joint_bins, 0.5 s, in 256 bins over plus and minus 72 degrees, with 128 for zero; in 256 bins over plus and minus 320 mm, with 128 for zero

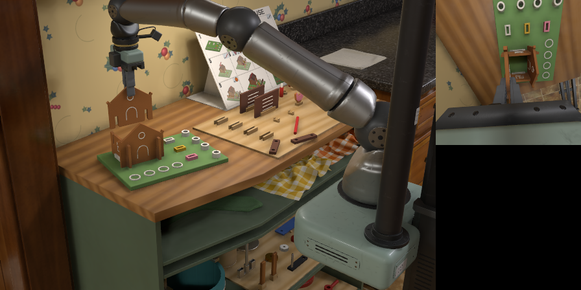R joints -25 55 -33 46 26 85 107, 706 148 194, 0 0 -100, -96 27 0, 6. Torso joints 533. Base. Camera -477 1139 748, 60 -68 -43, -75 -66 -1

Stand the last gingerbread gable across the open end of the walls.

128 130 128 127 128 127 130 0 128 128 128 128
